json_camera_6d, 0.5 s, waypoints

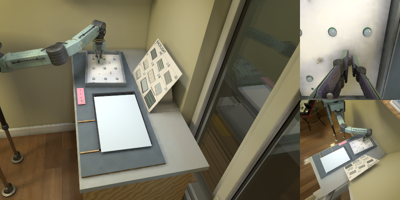R -356 -276 1634, -14 77 62, -97 1 -23, 7. Base. Camera 913, 13 -77 -63
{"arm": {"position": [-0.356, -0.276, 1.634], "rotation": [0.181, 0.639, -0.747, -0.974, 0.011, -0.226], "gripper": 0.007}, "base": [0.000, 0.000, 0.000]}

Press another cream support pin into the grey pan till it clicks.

{"arm": {"position": [-0.357, -0.266, 1.642], "rotation": [0.181, 0.640, -0.747, -0.974, 0.012, -0.226], "gripper": 0.000}, "base": [0.000, 0.000, 0.000]}
